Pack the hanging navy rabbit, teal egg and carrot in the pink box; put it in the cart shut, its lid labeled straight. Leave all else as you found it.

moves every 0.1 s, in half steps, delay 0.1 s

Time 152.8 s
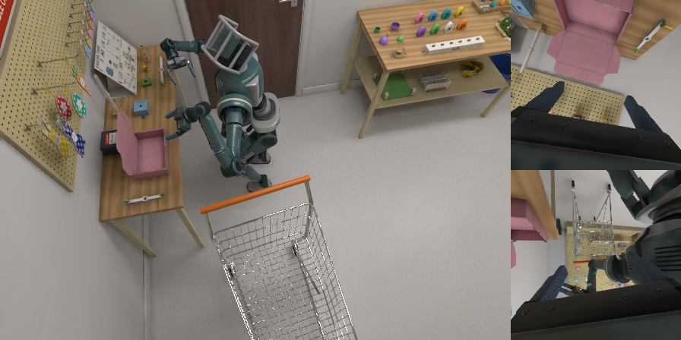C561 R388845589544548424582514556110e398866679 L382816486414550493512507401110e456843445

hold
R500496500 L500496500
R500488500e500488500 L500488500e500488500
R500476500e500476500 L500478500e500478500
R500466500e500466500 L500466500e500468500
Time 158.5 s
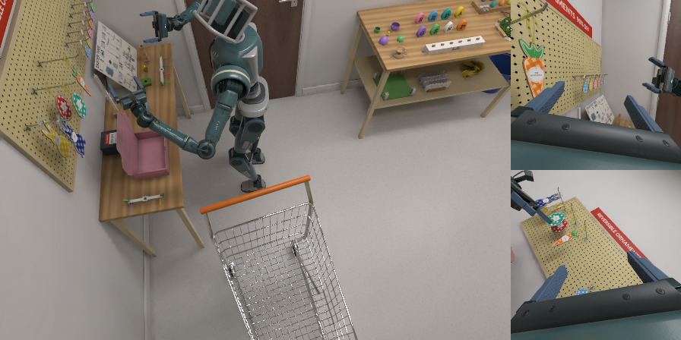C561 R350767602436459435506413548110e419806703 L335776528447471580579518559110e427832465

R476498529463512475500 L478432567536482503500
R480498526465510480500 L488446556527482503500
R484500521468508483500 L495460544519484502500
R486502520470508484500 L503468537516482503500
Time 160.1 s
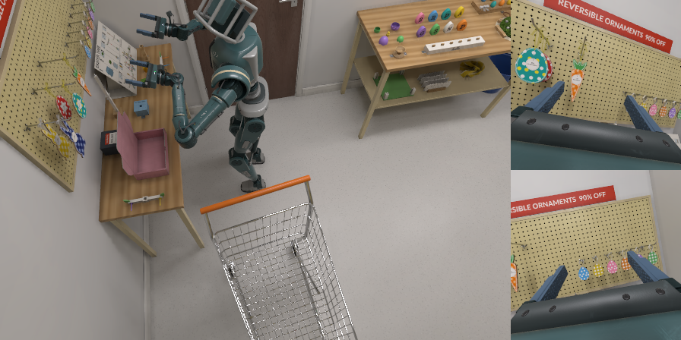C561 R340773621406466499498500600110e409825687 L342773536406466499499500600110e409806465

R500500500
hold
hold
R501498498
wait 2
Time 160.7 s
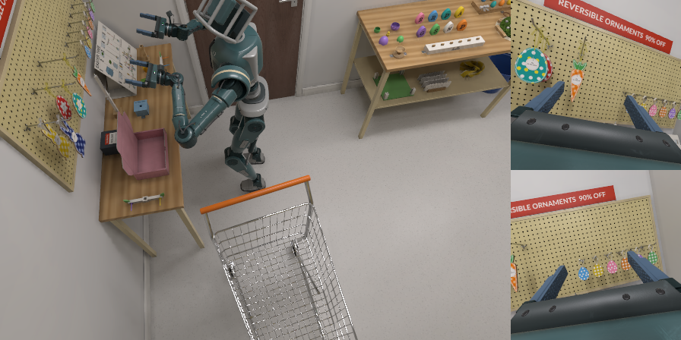C561 R340773621406466499498500600110e409825687 L342773536406466499499500600110e409806465

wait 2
B502504502
B504510505
B506516509
B508522512
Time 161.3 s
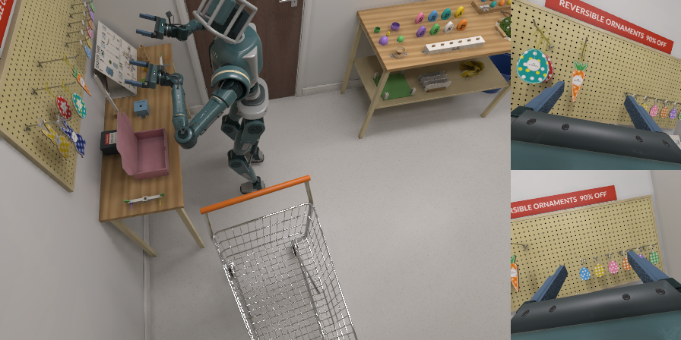C561 R340773619406466498498500600110e407825685 L341773534406466499499500600110e409806463

B510527514
B512531516
B513533518
B513535519
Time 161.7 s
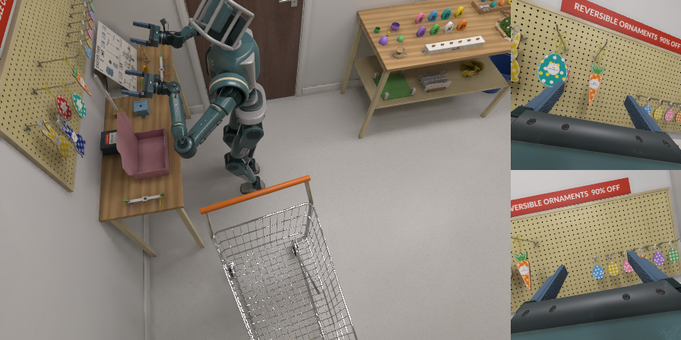C561 R334773602406466494494500600110e399825671 L339773517406466495495500600110e410806449

L501500498 B513536519
B513535519
B513533518
B512531517
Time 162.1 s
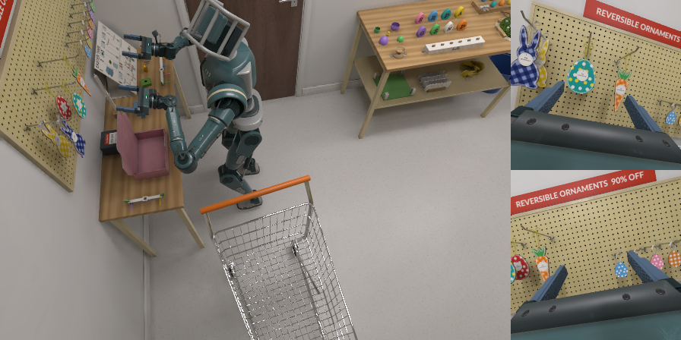C561 R328773578407466489488500599110e388825651 L338773494407466489489500599110e412806430

B510528515
B508523513
B506517510
B505512506
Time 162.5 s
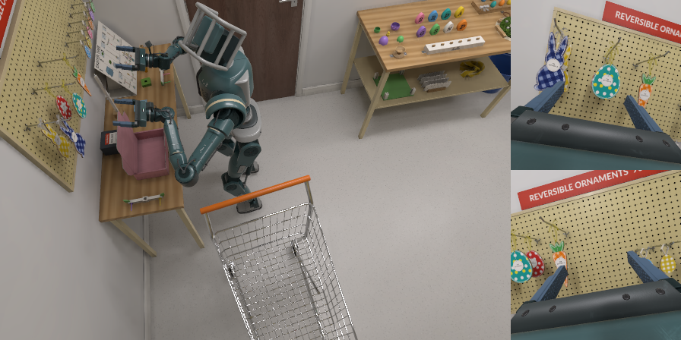C561 R324773559407466484483500599110e381825635 L338773475407466485484500599110e415806415

hold
hold
hold
hold
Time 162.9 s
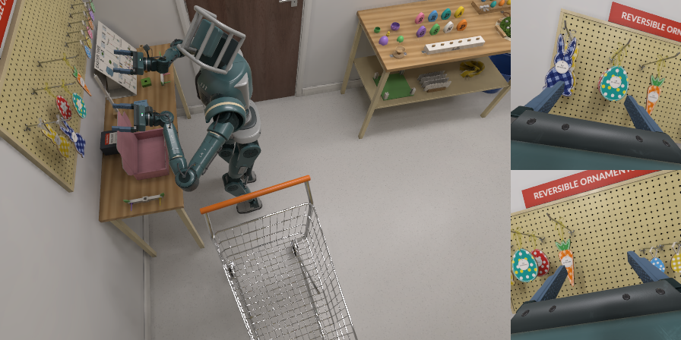C561 R323773554407466483482500598110e379825631 L337773471407466484483500599110e416806412

hold
R477492463500500500494 L479502464
R455482429 L458504433
R446480410 L448506415
